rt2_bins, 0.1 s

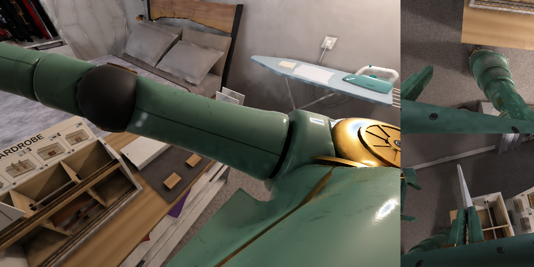R 492 231 1288, -8 64 -77, 99 12 0, 5. L 280 320 1132, 0 0 -100, 0 -100 0, 110. Base. Head -43 46. Camera 94 -55 1483, 51 -47 -72, -68 -73 0

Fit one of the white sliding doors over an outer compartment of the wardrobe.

0 128 129 120 128 128 128 255 128 128 128 128 128 128 0 128 128 128 128 128
